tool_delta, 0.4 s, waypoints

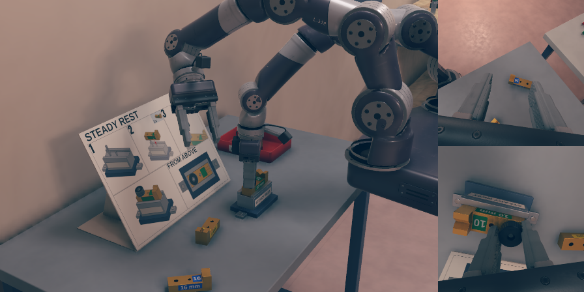R 77 668 1299, -1 100 0, -14 0 -99, 31. L -37 462 1091, 20 70 -69, -96 1 -27, 52. Base. Camera 756, 0 40 91, 100 0 0

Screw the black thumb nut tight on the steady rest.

R502500500500501605469 L500500500
